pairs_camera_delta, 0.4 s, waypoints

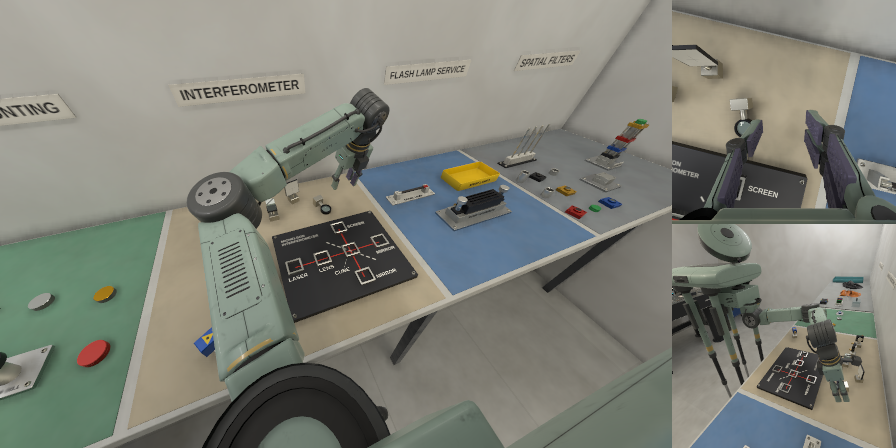R 25 -137 712, -20 47 86, 83 -39 41, 54. Base. Camera 493, 0 -71 -70

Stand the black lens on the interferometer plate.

position x=-6 y=+6 z=-9 rotation rx=-3.8 ry=-14.7 rz=-20.9 | base forward=+0 left=+0 turn_left=+0.0
